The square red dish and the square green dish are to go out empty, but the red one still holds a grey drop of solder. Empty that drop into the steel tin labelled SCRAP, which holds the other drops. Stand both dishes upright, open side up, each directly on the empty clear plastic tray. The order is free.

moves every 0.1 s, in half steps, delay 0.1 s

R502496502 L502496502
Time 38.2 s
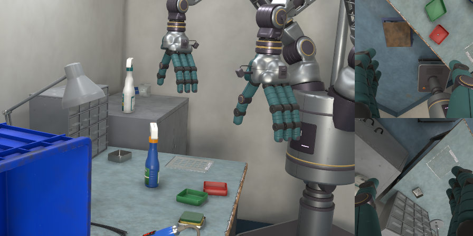C512 R502568757500600500554500416202t500381732i537616735m500616735r463616735e581434824 L577579612500600500447500585202t500620732i537383734m500383734r463383734e659442671

R504500490498504498500t500506500i500494500m500494500r500494500 L510498490
R511506474496510496500t500511500i500489500m500489500r500489500 L519498473
R518514455492518492500t500511500i500489500m500489500r500489500 L530498455
R522520441491524488500t500509499i500489499m500489499r500489499 L536498445
R523524431487528485500t500507499i500489499m500489499r500489499 L536496445
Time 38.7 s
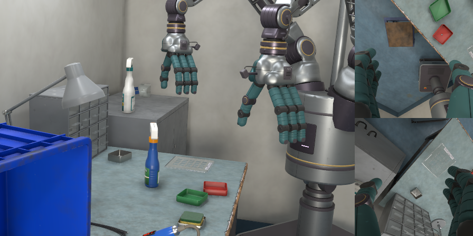C512 R505570751504600496546495411184t500392732i537604735m500604735r463604735e580436822 L581579606500600500447500585202t500620732i537383734m500383734r463383734e661443669

R527528425487530485500t500506500i500489500m500489500r500489500 L532496451
R527528423485532485500t500507500i500488500m500488500r500488500 L521496469
R529530421485532485500t500508500i500487500m500487500r500487500 L513496487
R529530421483532485500t500508500i500488500m500488500r500488500
R529532421483532485500t500509500i500488500m500488500r500488500
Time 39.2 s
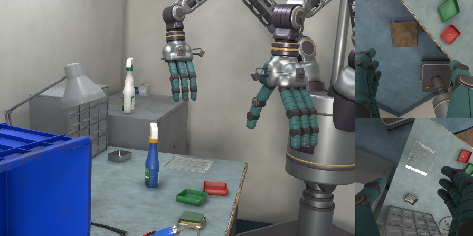C512 R512578731515598484518481403154t500403732i537585734m500585734r463585734e573442816 L587579597499600501447499585202t500620732i537383734m500383734r463383734e663445665

R529532421483532485500t500509499i500489500m500489500r500489500
R529534421483532485500t500510499i500495500m500495500r500495500
R529534421483532485500t500511500i500495500m500495500r500495500
R529534423481532485500t500511500
R531534423481532485500t500502500i500499500m500499500r500499500
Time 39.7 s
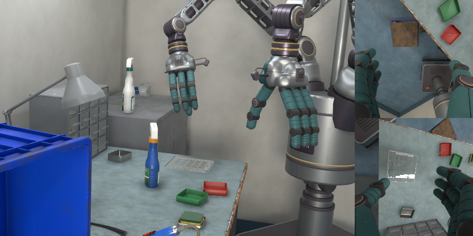C512 R519587710521592467486469406129t500416732i537574734m500574734r463574734e568448810 L587579597500600500447500585202t500620732i537383734m500383734r463383734e663445665

R531536423483532485500t500505500i500496500m500496500r500496500
R529536421483532485500t500502500i500499500m500499500r500499500
R531538421483532485500
R531538423483534485500t500509500i500497500m500497500r500497500
R531538423483534485500t500504500i500501500m500501500r500501500
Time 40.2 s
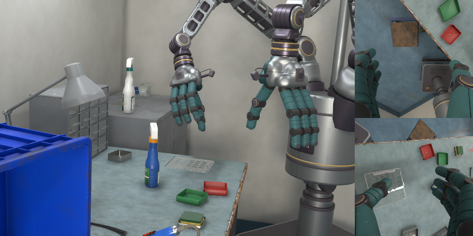C512 R527597689522584450456463418122t500421732i537571734m500571734r463571734e562456806 L587579597500600500447500585202t500620732i537383734m500383734r463383734e663445665

R531538423483534485500t500503500
R531540423483534487500
R531540423483532487500
R531542423483532487500
R531542423483534485500
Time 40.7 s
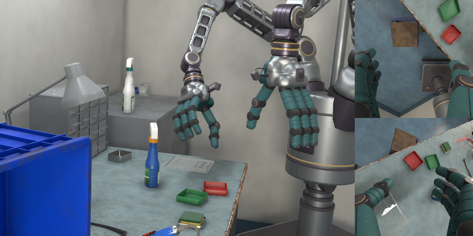C512 R535608668516575435430462440118t500425732i537572734m500572734r463572734e556467803 L587579597500600500447500585202t500620732i537383734m500383734r463383734e663445665

R533544421483534485500
R533544421483534485500
R533544421483534487500
R533542425483532487500
R531538429483530487500
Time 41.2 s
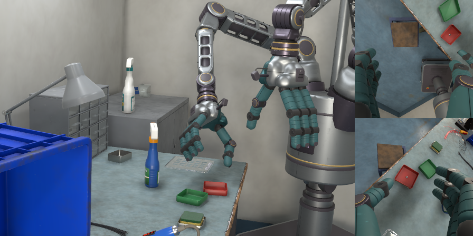C512 R543620646504565424411468467118t500425732i537572734m500572734r463572734e546489800 L587579597500600500447500585202t500620732i537383734m500383734r463383734e663445665

R525532439484526489500
R520526451486522491500
R513514471488514496500e487610513
R506504488e491572516
R500496500 Le492510494
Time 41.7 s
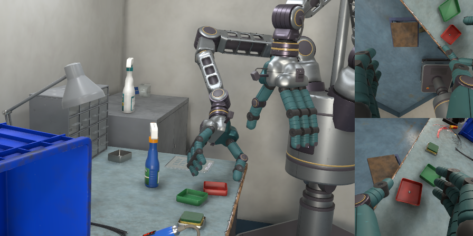C512 R548627633495559419404474487118t500425732i537572734m500572734r463572734e541518800 L587580597500600500447500585202t500620732i537383734m500383734r463383734e663445665

hold
hold
R504510502498500500500t500503500i500496500m500496500r500496500
R508534508t500509500i500491500m500491500r500491500
R508550508t500512500i500488500m500488500r500488500
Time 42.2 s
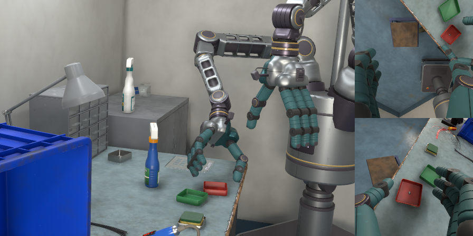C512 R549631634495558419404474487112t500428732i537568734m500568734r463568734e540525802 L587579597500600500447500585202t500620732i537383734m500383734r463383734e663445665

R504546506498502500500t500512500i500488500m500488500r500488500
R504536504t500512500i500488500m500488500r500488500
R502524502t500512500i500488500m500488500r500488500
R500508502t500512500i500488500m500488500r500488500
R498504504t500501500i500501500m500501500r500501500
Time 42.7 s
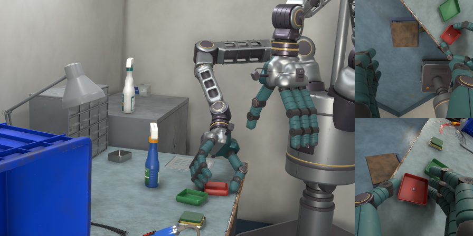C512 R549639634495557418404475488080t500443732i537552734m500552734r463552735e540534803 L587579597500600500447500585202t500620732i537383734m500383734r463383734e663445665

Rt500505499i500499500m500499500r500498500
Rt500510498i500497499m500497499r500495499
Rt500515497i500493499m500493499r500492499
hold
Rt500515497i500493499m500493499r500487498
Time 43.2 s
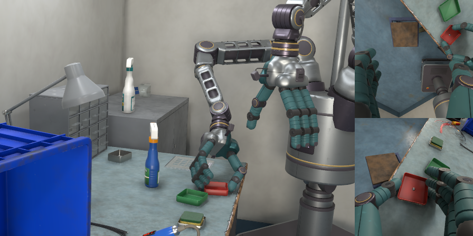C512 R549639634495557418404474488067t500450731i537546734m500546734r463552735e540535803 L587579597500600500447500585202t500620732i537383734m500383734r463383734e663445665

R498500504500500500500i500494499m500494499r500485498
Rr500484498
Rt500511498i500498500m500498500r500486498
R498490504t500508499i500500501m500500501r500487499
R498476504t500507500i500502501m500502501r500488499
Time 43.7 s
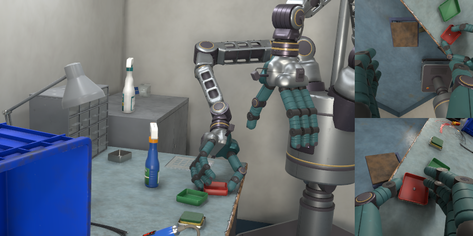C512 R549639634495557418404474488059t500452731i537540733m500540733r463553735e540535803 L587579597500600500447500585202t500620732i537383734m500383734r463383734e663445665

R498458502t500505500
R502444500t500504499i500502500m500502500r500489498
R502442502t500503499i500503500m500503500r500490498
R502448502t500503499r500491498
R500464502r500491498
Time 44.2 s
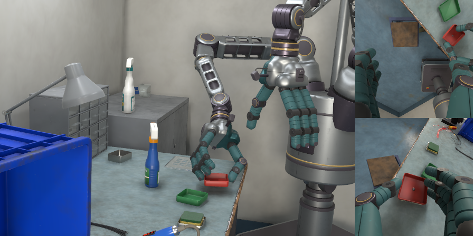C512 R549629634495557418404474488064t500450732i537543734m500543734r463552735e540526803 L587579597500600500447500585202t500620732i537383734m500383734r463383734e663445665

R500482500t500507499i500499500m500499500r500490498
R500494502t500509498i500497500m500497500r500493499
Rt500499501i500502501m500502501r500501501
hold
hold
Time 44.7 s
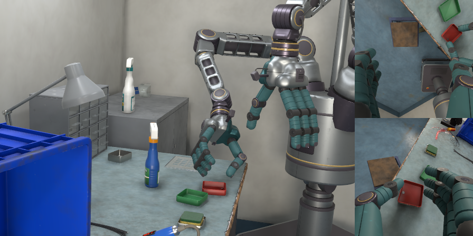C512 R549626634495557418404474488059t500455731i537543734m500543734r463543734e540521802 L587580597500600500447500585202t500620732i537383734m500383734r463383734e663445665

hold
hold
hold
R500492502t500498500i500502500m500502500r500502500
R498488502t500493500i500507500m500507500r500507500
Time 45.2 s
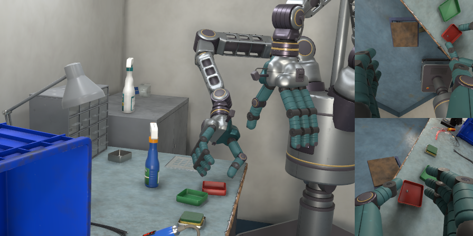C512 R549626634495557418404474488064t500452732i537545735m500545735r463545734e540521803 L587579597500600500447500585202t500620732i537383734m500383734r463383734e663445665

R496490502t500487500i500512500m500512500r500513500
R496496504500502500500t500483500i500516500m500516500r500516500
R496504504t500481500i500518500m500518500r500518500
R498508502t500483500i500516500m500516500r500516500
R498506502t500489500
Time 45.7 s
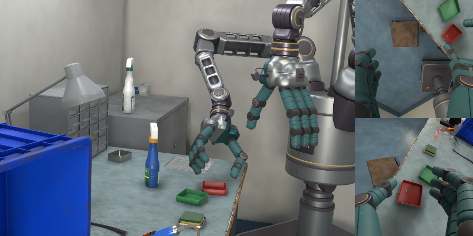C512 R548626634494557418404474489103t500433732i537564735m500564735r463565735e540520803 L587579597500600500447500585202t500620732i537383734m500383734r463383734e663445665

Rr500505500
hold
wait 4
R502492504
hold
hold
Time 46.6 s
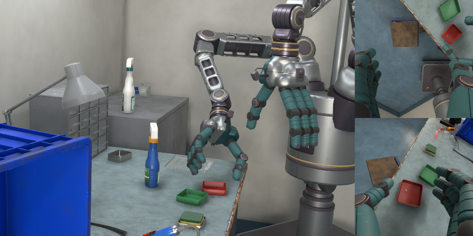C512 R548626634494557418404474489117t500426732i537572735m500572735r463572735e540522803 L587579597500600500447500585202t500620732i537383734m500383734r463383734e663445665

hold
R500516502t500502500i500498500m500498500r500498500
R500534502t500508500i500492500m500492500r500492500
R502550502t500512500i500488500m500488500r500488500
R500546502500500500500t500512500i500488500m500488500r500488500
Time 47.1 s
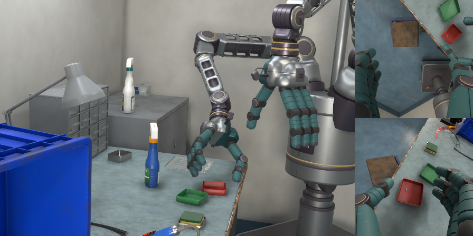C512 R548629634494557418404474488113t500428732i537569735m500569735r463570735e540524802 L587579597500600500447500585202t500620732i537383734m500383734r463383734e663445665

R502536504t500512500i500488500m500488500r500488500
R500522502t500512500i500488500m500488500r500488500
R502510502t500512500i500488500m500488500r500488500
R502500502t500502500i500499500m500499500r500499500
Rt500505498i500499499m500499499r500499499
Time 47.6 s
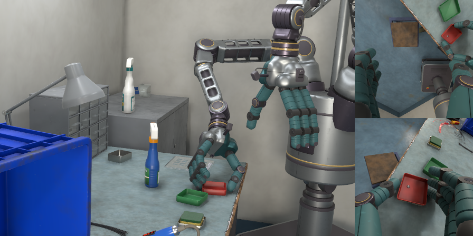C512 R548639634495557418404474488077t500445732i537550735m500550735r463551735e540533802 L587579597500600500447500585202t500620732i537383734m500383734r463383734e663445665

Rt500510498i500497499m500497499r500496499
Rt500515497i500493499m500493499r500492499
Rt500512498r500492499
Rt500513497i500493499m500493499r500486498
Rt500512498i500494499m500494499r500483498
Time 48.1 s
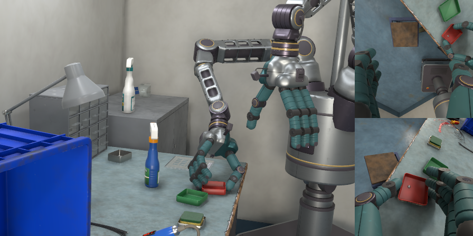C512 R548639634494558418404474488064t500452731i537544734m500544734r463553735e540532802 L587579597500600500447500585202t500620732i537383734m500383734r463383734e663445665

hold
R500488502t500509499i500498500m500498500r500486498
R500474502t500507499i500501500m500501500r500487498
R502458502t500505499i500502501m500502501r500488498
R502444502t500503500i500503501m500503501r500489499
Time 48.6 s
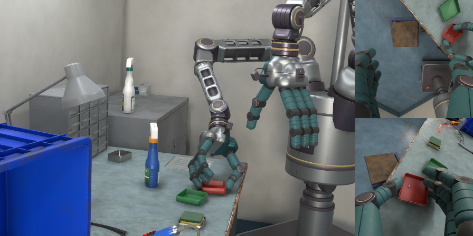C512 R548637634494557418404474488059t500452731i537540733m500540733r463554735e540531802 L587580597500600500447500585202t500620732i537383734m500383734r463383734e663445665

R502444502i500503501m500503501
R500450502t500503499r500490498
R500466502t500503499
R500480502i500501500m500501500
Rt500506499r500490498
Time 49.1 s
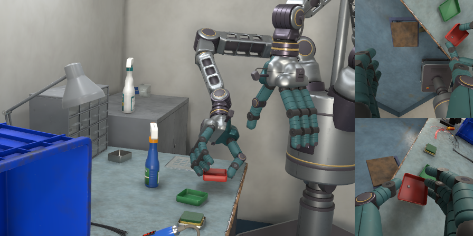C512 R548625634494558418404474489065t500450732i537543734m500543734r463552735e540519802 L587579597500600500447500585202t500620732i537383734m500383734r463383734e663445665

Rt500509499i500499500m500499500
Rr500489499
R500496506500498502500t500510498
R499490524504494506500t500508499r500490499
R494484548506490510500t500506499r500490498e501456518
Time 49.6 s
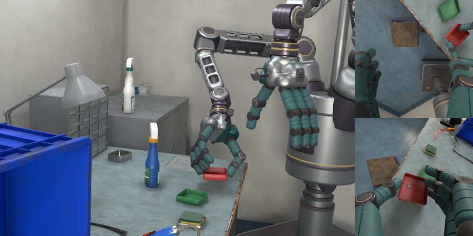C512 R548625634495558419404473487063t500451732i537542734m500542734r463552735e540518802 L587579597500600500447500585202t500620732i537383734m500383734r463383734e663445665

R489476572509486516500t500505499i500501500m500501500r500490498e505428526
R482478587513482521500t500504499r500491498e511406528
R478474595515478523500
R472476599517476523500
R464476599519476525500t500506499r500490498
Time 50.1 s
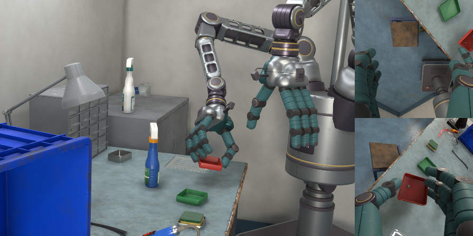C512 R544620654496563423413459471065t500450732i537543734m500543734r463552735e541501810 L587579597500600500447500585202t500620732i537383734m500383734r463383734e663445665

R458478596519476525500t500507499i500499500m500499500
R452480590521474525500t500508499
R446482588521474525500
R439482582521476525500
R431486579519478525500t500506499 L502496502
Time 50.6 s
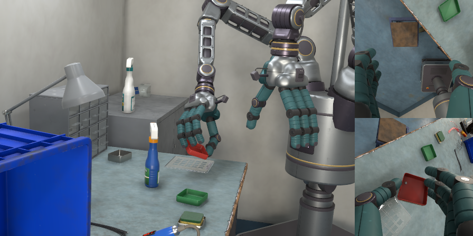C512 R532616676496573431433447448064t500450732i537542734m500542734r463552735e549476816 L587579597500600500447500585202t500620732i537383734m500383734r463383734e663445665

R425488573519478525500i500501500m500501500r500491499
R419490571519476527500t500505499
R413490564521476527500
R407494562519478527500t500504499
R404496554519480525500t500505499r500490498
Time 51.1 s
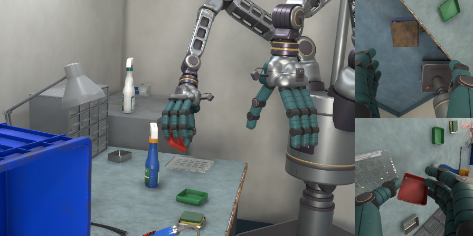C512 R512614693492580441460443428064t500450732i537543734m500543734r463552735e556464816 L587579597500600500447500585202t500620732i537383734m500383734r463383734e663445665

R400500552517480525500
R398498542517480525500t500507499r500490498
R396502540515482527500i500499500m500499500
R397502534515482525500
R395504534513482525500
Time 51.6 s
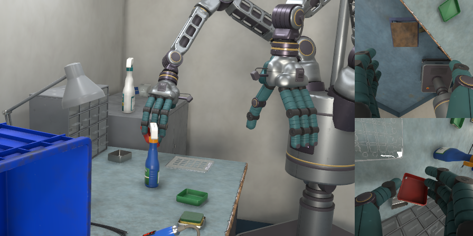C512 R486615705485585449486447416065t500450732i537543734m500543734r463552735e555466813 L587579597500600500447500585202t500620732i537383734m500383734r463383734e663445665

R393504528513484525500e483538467
R393506526513486525500
R399506518511486522500
R405508518509488520500
R421506515507490518500t500506499i500501500m500501500r500491499
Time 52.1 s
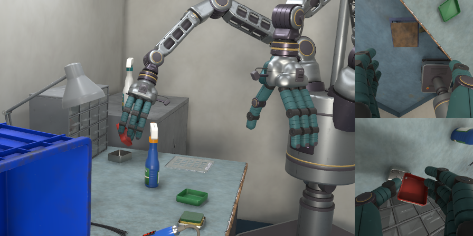C512 R459617711478587456509457410064t500450732i537542734m500542734r463552735e551475808 L587579597500600500447500585202t500620732i537383734m500383734r463383734e663445665

R442504510505494514500
R468498505504498510500t500505499
Rr500490498
R502496500
Rt500506499
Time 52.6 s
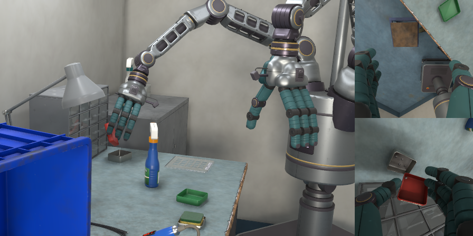C512 R448619713474587458517461409065t500450732i537543734m500543734r463552735e548483805 L587579597500600500447500585202t500620732i537383734m500383734r463383734e664445665

Rt500507499
Ri500499500m500499500
hold
R502496500
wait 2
Rt500506499i500501500m500501500r500491499
hold
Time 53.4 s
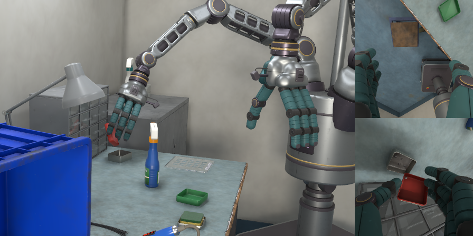C512 R448619712473587458516461409064t500450732i537542734m500542734r463552735e548482805 L587579597500600500447500585202t500620732i537383734m500383734r463383734e663445665

hold
R508502500500500510500r500490498
R514508501499500520500
R522512499499500530500
R524510501499500536500
R526514501498500538500
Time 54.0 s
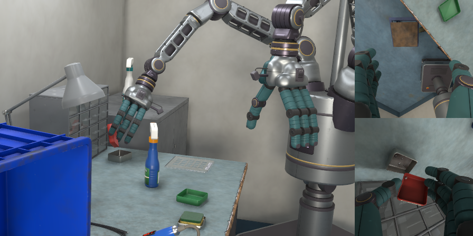C512 R450621712461581457522463410065t500450732i537543734m500543734r463551735e550478804 L587579597500600500447500585202t500620732i537383734m500383734r463383734e663445665

R524514501498500540500
R522516501500500540500
R520518503500500538500e516516415
R518516503502502538500t500507499i500499500m500499500r500490498e509532416
R518516505502502540500e505544420
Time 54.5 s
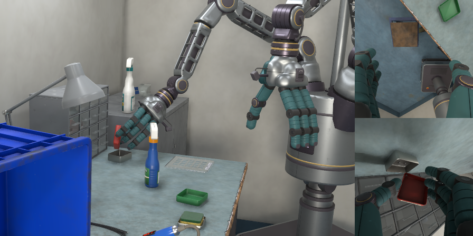C512 R454625712436562454534470411065t500450732i537543734m500543734r463551735e555474791 L587579597500600500447500585202t500620732i537383734m500383734r463383734e663445665

R518510501500502540500e503554422
R516506503500502540500e501562432
R512500500501502534500e500560442
R510500502501502528500e498554456
R506494500499502518500t500506499i500501500m500501500r500491499
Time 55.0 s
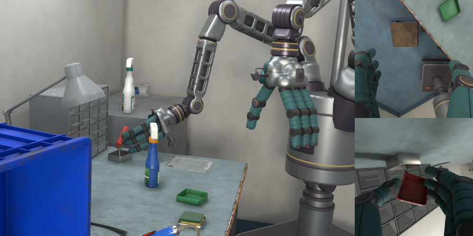C512 R457626713420539454542481411064t500450732i537542734m500542734r463551735e556485776 L587580597500600500447500585202t500620732i537383734m500383734r463383734e663445665

R504498502
hold
Rr500490498
hold
R498494502500500496500
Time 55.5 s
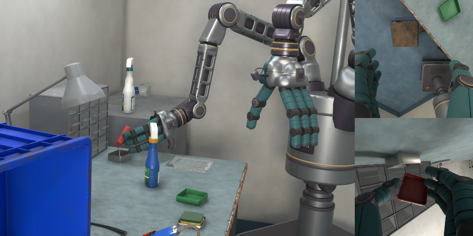C512 R458626712418535455542483411065t500450732i537543734m500543734r463552735e556488772 L587579597500600500447500585202t500620732i537383734m500383734r463383734e663445665

R496488502500500488500t500507499i500499500m500499500
R490480502501500478500
R488474503501500470500
R488472503501500466500
R492470504502498462500
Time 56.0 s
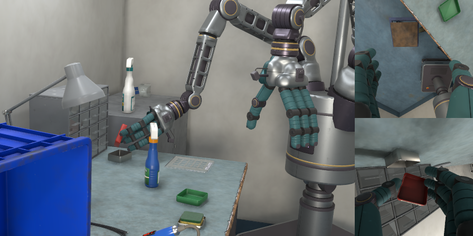C512 R456624712424548456538478410064t500450732i537542734m500542734r463551735e557481777 L587579597500600500447500585202t500620732i537383734m500383734r463383734e663445665

R502472500502498460500
R514474503504498458500t500506499i500501500m500501500r500491499
R532478501504496458500
R548480500506496460500t500505499
R558484498506496460500r500490498
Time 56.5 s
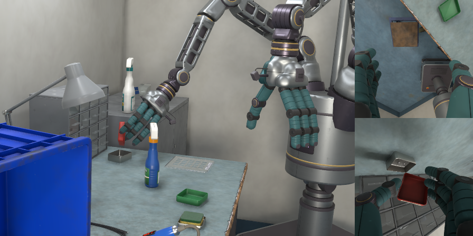C512 R460620712445572457530469410065t500450732i537543734m500543734r463552735e559467790 L587579597500600500447500585202t500620732i537383734m500383734r463383734e663445665

R564488495504494460500
R564492497504494460500t500506499r500489498
R566496499504494460500t500507499i500499500m500499500
R566494495504496460500 L502496502
R566496495504496458500
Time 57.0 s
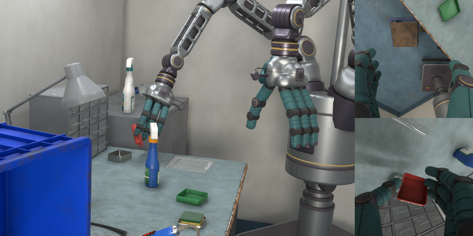C512 R477618712473588461522466409065t500449732i537543734m500543734r463551735e559462801 L587579597500600500447500585202t500620732i537383734m500383734r463383734e663445665

R566498493504494458500
R564502497504494458500
R564502495502496460500r500491499
R564506497504496460500
R566506495504496460500
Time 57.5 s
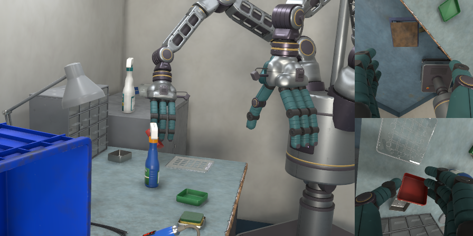C512 R494619711506593465513464408064t500450732i537542734m500542734r463552735e554468805 L587579597500600500447500585202t500620732i537383734m500383734r463383734e663445665

R566508493504496458500t500505499i500501500m500501500r500490498
R566510495504496458500r500491498e473574469
R566514495504496458500
R566514493504496460500r500490498
R566516493506496460500t500506499
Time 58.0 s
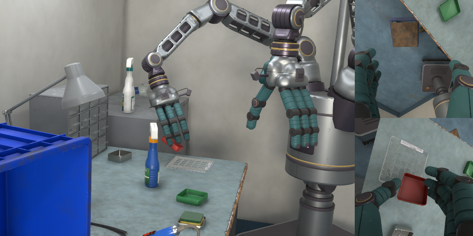C512 R512621711539587470504466406065t500450732i537543734m500543734r463552735e549481800 L587579597500600500447500585202t500620732i537383734m500383734r463383734e663445665

R568516493506496460500t500507499i500499500m500499500r500489498
R568518493504496458500
R566520495504496460500
R562520497504496462500
R556518496503496466500
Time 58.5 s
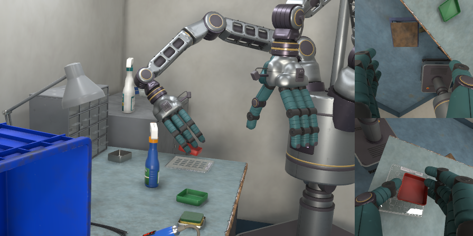C512 R529624710567571476496471404064t500450732i537542734m500542734r463551735e545501793 L587579597500600500447500585202t500620732i537383734m500383734r463383734e664445665

R548516498503498472500r500491499
R534512497503498482500
R518506499
Rt500505499i500501500m500501500
R502498500498500498500
